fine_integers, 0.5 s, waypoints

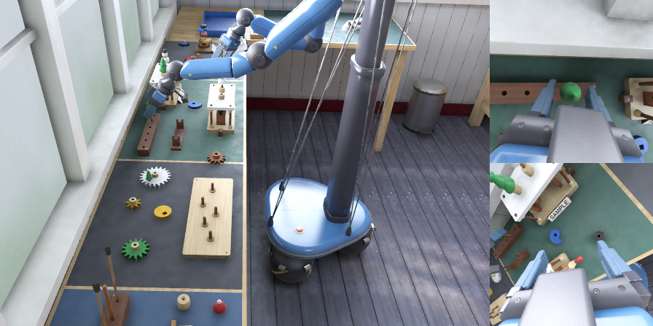R 489 -158 995, 50 7 -87, -44 -84 -31, 94. L 748 124 899, 53 -11 -84, -17 -99 2, 56. Base. Camera 398 1642 1774, -2 -80 -59, -100 0 3
48939,-15823,99534,-27452,7706,-7011,9400,74827,12444,89915,29378,-2403,8622,5621,0,0,0

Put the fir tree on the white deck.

48933,-15815,99536,-27452,7705,-7009,9400,74824,12433,89891,29377,-2400,8625,3535,-7,-15,-5
